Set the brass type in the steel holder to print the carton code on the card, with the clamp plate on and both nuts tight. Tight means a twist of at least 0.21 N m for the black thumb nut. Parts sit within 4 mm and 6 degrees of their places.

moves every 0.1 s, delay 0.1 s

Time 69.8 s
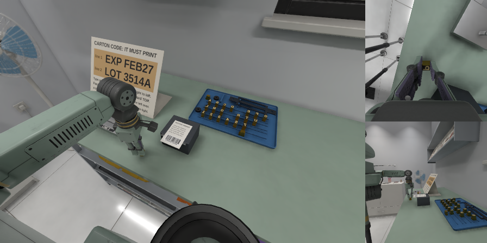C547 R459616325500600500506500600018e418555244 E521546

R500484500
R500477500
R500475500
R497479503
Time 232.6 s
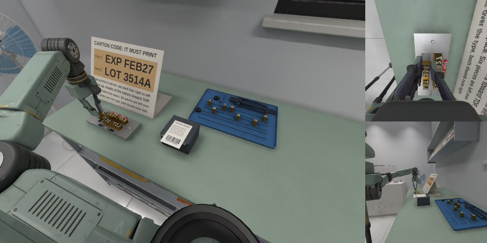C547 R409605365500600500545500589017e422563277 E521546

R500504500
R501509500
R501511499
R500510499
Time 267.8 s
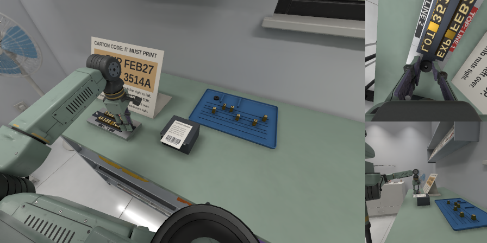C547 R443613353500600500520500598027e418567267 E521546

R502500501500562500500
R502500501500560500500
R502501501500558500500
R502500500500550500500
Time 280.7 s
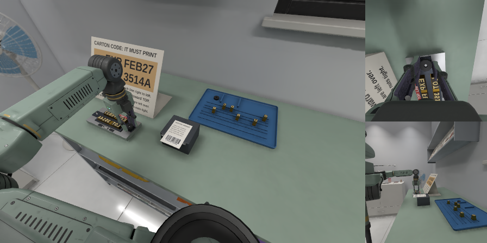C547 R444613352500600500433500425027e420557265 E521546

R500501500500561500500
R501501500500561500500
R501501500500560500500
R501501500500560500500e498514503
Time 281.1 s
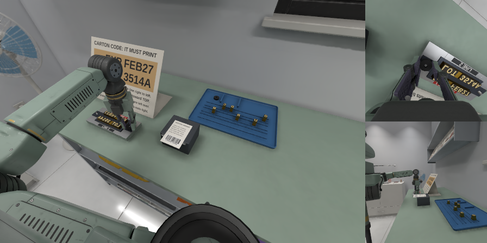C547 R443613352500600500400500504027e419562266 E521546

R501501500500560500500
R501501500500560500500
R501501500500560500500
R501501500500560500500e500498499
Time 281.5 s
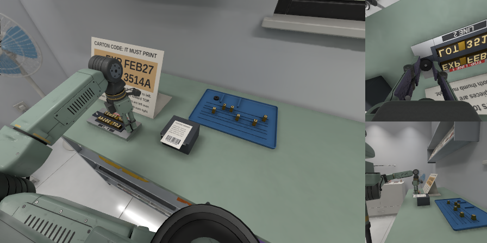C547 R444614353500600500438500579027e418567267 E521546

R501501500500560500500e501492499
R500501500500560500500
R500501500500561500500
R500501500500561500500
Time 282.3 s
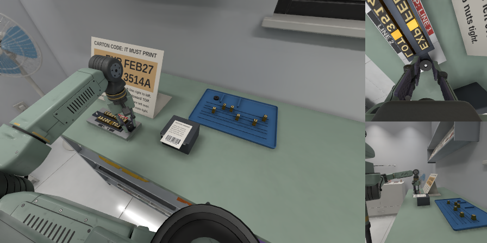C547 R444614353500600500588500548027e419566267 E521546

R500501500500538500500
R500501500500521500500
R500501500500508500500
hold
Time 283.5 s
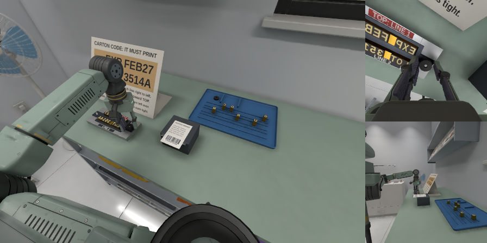C547 R444614352500600500600500503035e418568267 E521546

R500493500500486500500
R500497500500473500500
R500500500500457500500
R500500500500446500500
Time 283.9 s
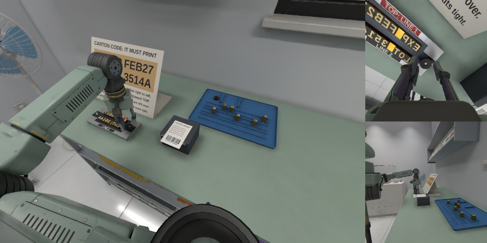C547 R444611352500600500596500529035e419565267 E521546

R500500500500440500500
R500500500500440500500
R500500500500440500500
R500500500500440500500
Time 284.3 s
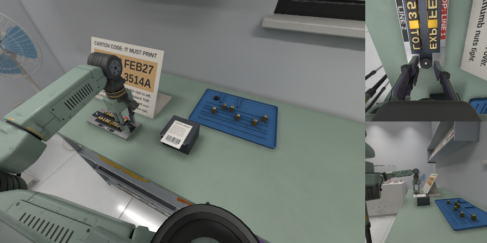C547 R444611352500600500540500591035e419562266 E521546

R500500500500440500500
R500499500500439500500
R500500500500438500500
R499500500500440500500
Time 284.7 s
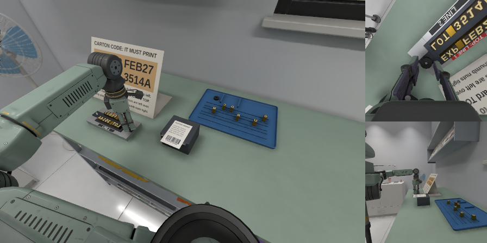C547 R444611352500600500456500590035e420557266 E521546

R500500500501440500500
R500500500500439500500
R500500500500438500500e503490499
R500500500500439500500e501498500
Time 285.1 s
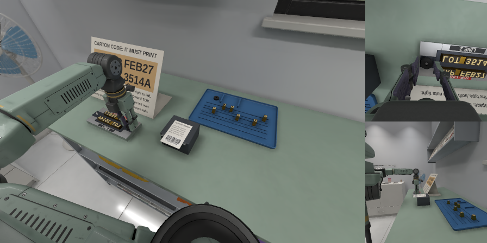C547 R444612352500600500403500524035e422551265 E521546

R500500500500440500500
R500500500500440500500e499503500
R500499500500440500500
R500500500500439500500e501497499
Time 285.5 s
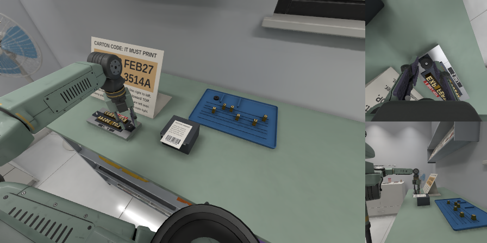C547 R444611353500600500419500441035e422549265 E521546

R500500500500440500500e499502500
R500500500500440500500
R500500500500439500500e500500500
R500500500500441500500e499503500
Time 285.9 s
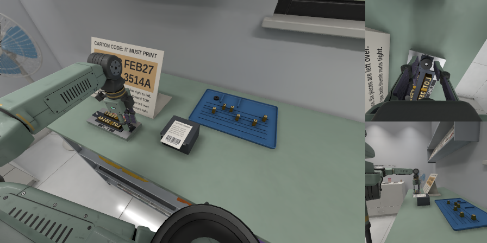C547 R444612352500600500492500400035e422549264 E521546

R500501500500450500500
R500501500500462500500
R500504500500479500500
R500508500500493500483
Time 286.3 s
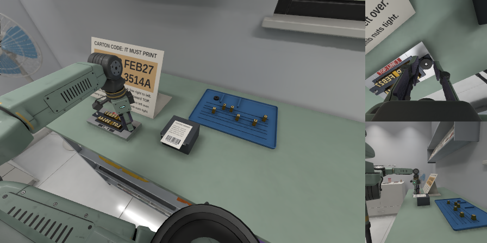C547 R444612353500600500554500416035e423548265 E521546

R500507500
hold
hold
hold
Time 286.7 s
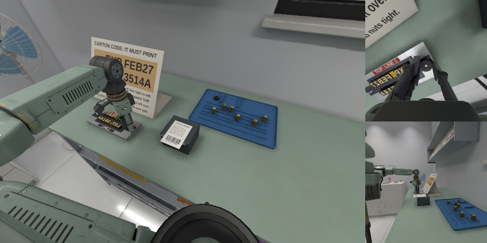C547 R444614353500600500556500417028e422549265 E521546

hold
R500500500500502499500
R500500500500513500500
R500500499500528500500
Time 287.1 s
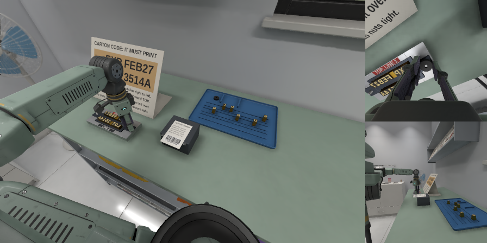C547 R444614353500600500554500416028e422549265 E521546

R500500499500543500500e495515500
R500500499500553500500
R500500500500560500500
R500500500500561500500
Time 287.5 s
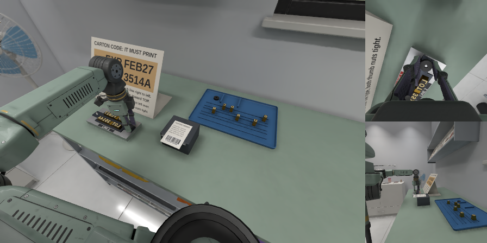C547 R444614352500600500492500400028e421554265 E521546

R500500500500561500500
R500500500500560500500
R500500500500560500500
R500500500500560500500
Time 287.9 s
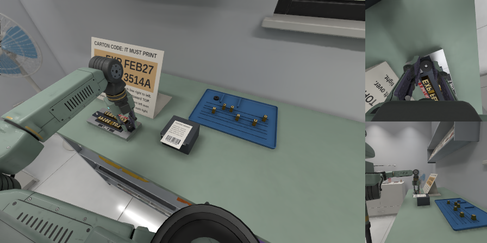C547 R444614352500600500419500441028e420559265 E521546

R500500501500562500500
R500500501500560500500
R500500501500560500500
R500500501500561500500
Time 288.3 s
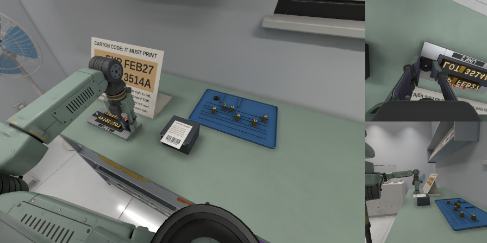C547 R444614352500600500403500525028e419563266 E521546

R500500501500561500500
R501500501500562500500e499512503
R501500501500560500500
R501500501500560500500e501494500
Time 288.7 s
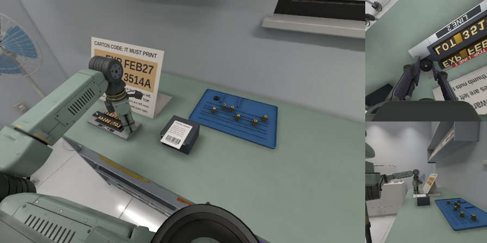C547 R444614352500600500457500590028e418567267 E521546

R501500501500560499500
R501500500500562499500
R501500500500561500500
R501500500500561500500
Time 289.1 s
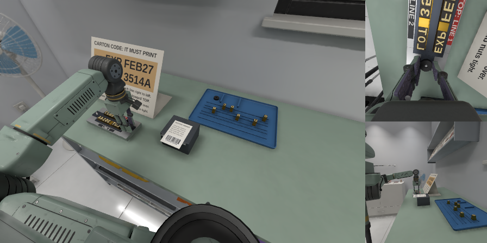C547 R444614352500600500541500591028e418567267 E521546

R501500500500560500500e500495498
R501500500500559500500e501489498
R501500500500551500500
R501500500500538500500
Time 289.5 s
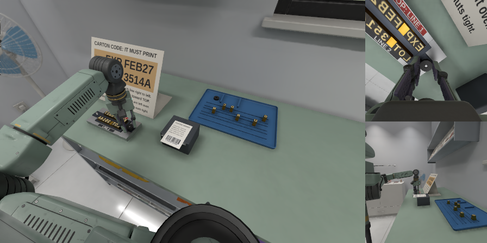C547 R444614353500600500595500530028e418566267 E521546

R501500500500522500500
hold
hold
hold
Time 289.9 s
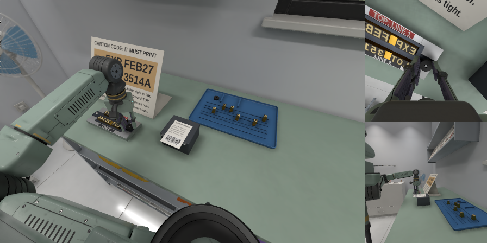C547 R444614353500600500600500503028e418567267 E521546

R501500500500500500510
R501500500500500500507
hold
hold
R500497500
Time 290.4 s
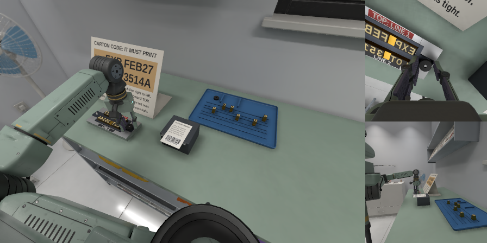C547 R444614353500600500600500503035e418567267 E521546

R500492500
R500491500500492500500
R500495500500480500500
R500499500500465499500
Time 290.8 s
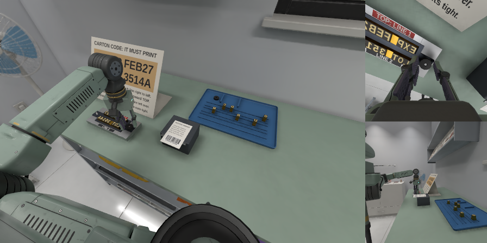C547 R444612353500600500600500507035e419566267 E521546

R500500500500451499500
R499500500500442500500
R500500500500439500500
R500500499500439500500
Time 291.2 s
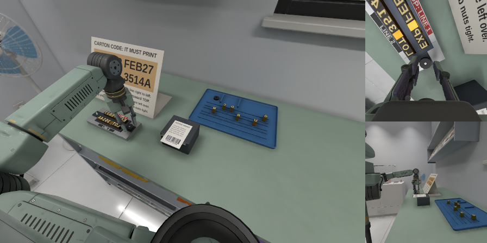C547 R444611353500600500576500565035e419563266 E521546

R500500500500440500500
R500500500500439500500
R500500500500440500500
R500500500500440500500
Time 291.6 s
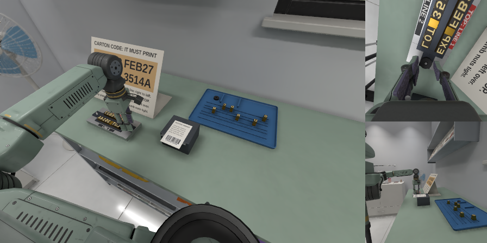C547 R444611353500600500498500600035e420558266 E521546

R499500500500440500500
R500499500500440499500
R500500500500439500500
R500500500500438500500e503489498
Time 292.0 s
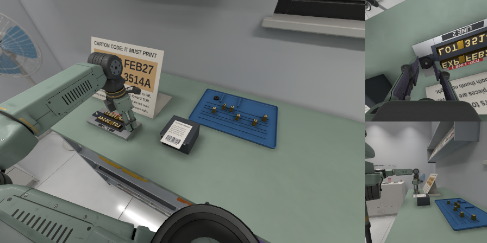C547 R444611352500600500423500564035e421553265 E521546

R500500500500439500500e501496499
R500499500500439500500
R500500500500439500500e499502499
R500500500500440500500e499503499
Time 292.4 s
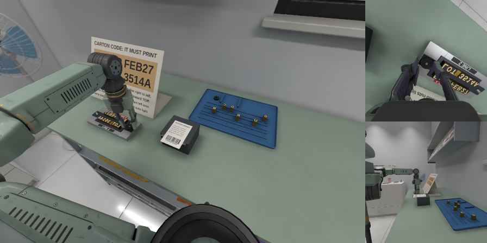C547 R444612353500600500402500481035e422549265 E521546

R500501500500439500500e499502499
R500499500500439500500e500501500
R500499500500440500500
R500500500500440500500e499503500
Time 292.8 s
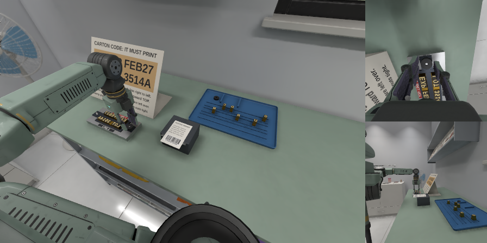C547 R444611353500600500452500413035e422550265 E521546

R500500500500440500500e499502500
R500501500500445500500
R500500500500455500500
R500502500500471500500
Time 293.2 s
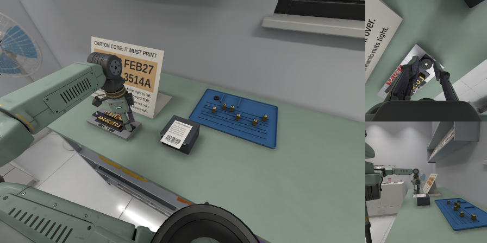C547 R444611352500600500533500405035e422549264 E521546

R500508499500486500500
R500509500500496500484
hold
R500501500
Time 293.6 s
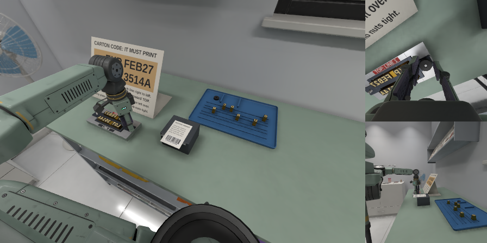C547 R444614352500600500557500417034e423547264 E521546

hold
hold
hold
R500500500500508500500
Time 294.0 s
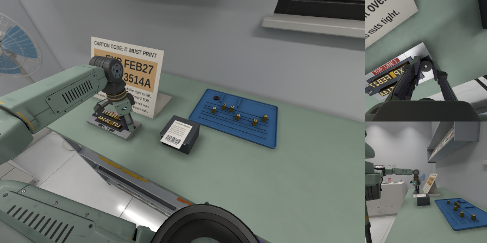C547 R444614352500600500556500417027e423547264 E521546

R500500500500520500500
R500500499500535500500e495514500
R500500500500549500500
R500500500500557500500
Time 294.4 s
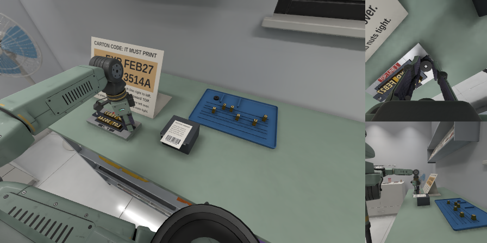C547 R444614352500600500533500405027e422550264 E521546

R500500500500560500500
R500500500500560500500
R500500501500560500500
R500500501500560500500
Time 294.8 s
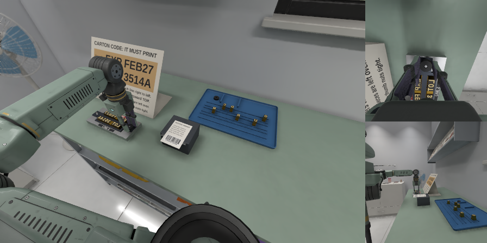C547 R444614352500600500451500413027e420556265 E521546

R500500501500561500500
R500500501500560500500
R500500501500560500500
R501500502500560500500
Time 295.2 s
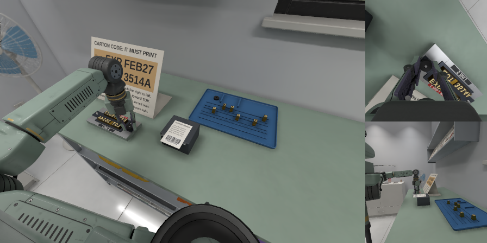C547 R444614352500600500402500481027e419561265 E521546

R501500502500560500500
R501500502501561500500
R502500501501562500500
R502500501501561500500
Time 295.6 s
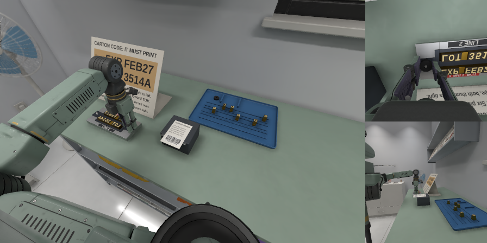C547 R443614352500600500421500561027e419565266 E521546

R502500501500561500500
R502500501500560500500e500502501
R502500501500561499500e500496498
R502501500500560499500
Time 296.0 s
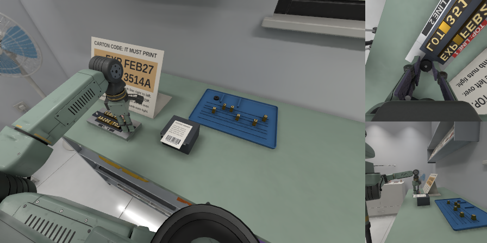C547 R443614353500600500497500600027e418567267 E521546

R502501500500561500500
R502501500500561500500
R502501499500562500500
R501500500500555500500
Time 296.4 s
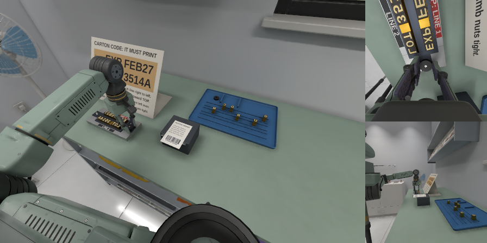C547 R444614353500600500573500568028e418568267 E521546

R501500501500544500500
R501500502500531499500
R501500502
R501500502501505500500
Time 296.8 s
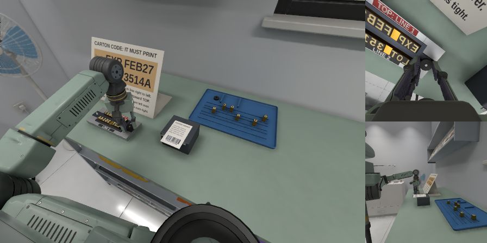C547 R444614352500600499599500512028e418570267 E521546

hold
R501500501501502500500
hold
hold
R501500501500501500510
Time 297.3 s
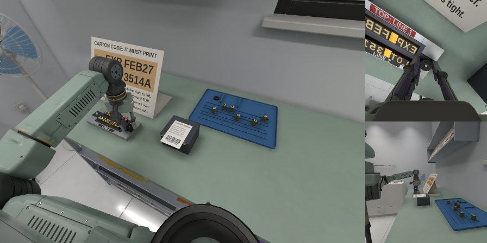C547 R444614352500600500600500508028e418571267 E521546

R501500501500501500507
R501500501
hold
R500499500
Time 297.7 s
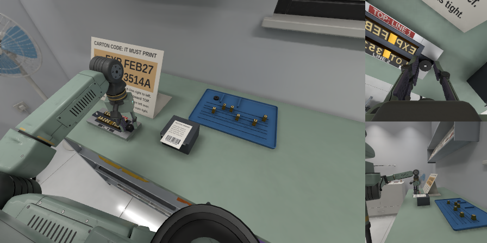C547 R444614353500600500600500507035e418570268 E521546

R500497500
R500488500e501487498
R500476500e503472496
R502469501500497500500e505470500
